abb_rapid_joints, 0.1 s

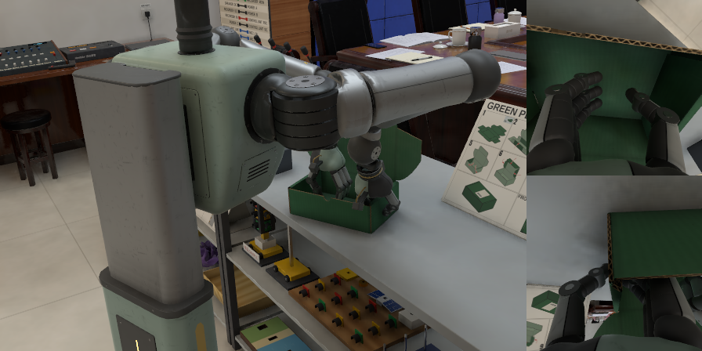R joints 94 29 -119 114 -56 -33 72, 535 -105 41, 44 7 -89, -13 99 1, 6, tips 0 -11 143, 23 13 146, 0 12 145, -23 10 145. L joints 94 15 -112 91 -68 3 83, 527 54 45, 1 -1 -100, -13 99 -1, 34, tips 0 26 145, 23 -26 146, 0 -26 147, -23 -26 146. Torso joints 731. Base. Camera -689 -826 738, 68 62 -38, 65 -75 -7
T_ROB_R: MoveAbsJ [94.1,29.3,-118.6,114.4,-55.6,-33.1,72.1], vmax, fine, tool0;
T_ROB_R: g_MoveTo 5.6;
T_ROB_R: Set_thumb [0.0,-11.3,142.6];
T_ROB_R: Set_index [23.0,13.2,145.7];
T_ROB_R: Set_middle [0.0,11.9,145.4];
T_ROB_R: Set_ring [-23.0,10.2,144.5];
T_ROB_L: MoveAbsJ [94.1,15.2,-112.4,90.6,-68.0,3.3,82.6], vmax, fine, tool0;
T_ROB_L: g_MoveTo 34.4;
T_ROB_L: Set_thumb [0.0,26.4,144.5];
T_ROB_L: Set_index [23.0,-25.7,146.4];
T_ROB_L: Set_middle [0.0,-25.7,146.6];
T_ROB_L: Set_ring [-23.0,-25.5,146.4];
Set_torso [730.5];
Set_base [0.0,0.0,0.0];

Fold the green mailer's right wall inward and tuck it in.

T_ROB_R: MoveAbsJ [93.7,29.1,-118.8,114.2,-55.4,-33.6,72.0], vmax, fine, tool0;
T_ROB_R: g_MoveTo 0.0;
T_ROB_R: Set_thumb [0.0,11.8,129.3];
T_ROB_R: Set_index [23.0,1.4,141.1];
T_ROB_R: Set_middle [0.0,0.3,140.3];
T_ROB_R: Set_ring [-23.0,-5.3,136.6];
T_ROB_L: MoveAbsJ [98.0,16.2,-110.9,93.2,-70.0,6.3,83.7], vmax, fine, tool0;
T_ROB_L: g_MoveTo 35.6;
T_ROB_L: Set_thumb [0.0,27.1,144.9];
T_ROB_L: Set_index [23.0,-25.0,146.7];
T_ROB_L: Set_middle [0.0,-25.6,146.7];
T_ROB_L: Set_ring [-23.0,-26.7,146.4];
Set_torso [733.3];
Set_base [0.1,0.1,0.0];
